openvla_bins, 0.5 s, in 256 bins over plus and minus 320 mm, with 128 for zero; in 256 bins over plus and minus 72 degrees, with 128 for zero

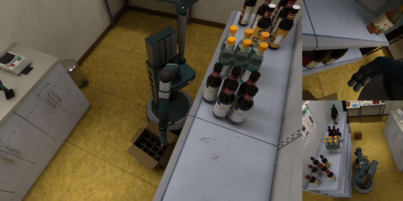R 96 335 1559, -7 49 87, 1 87 -49, 43, tips 15 18 124, 21 76 125, 4 76 125. Base. Camera 2104, -10 -52 -85

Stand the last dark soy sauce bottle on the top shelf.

115 168 178 128 123 130 115 128 128 128 128 128 128 128 128 128 128 128 128
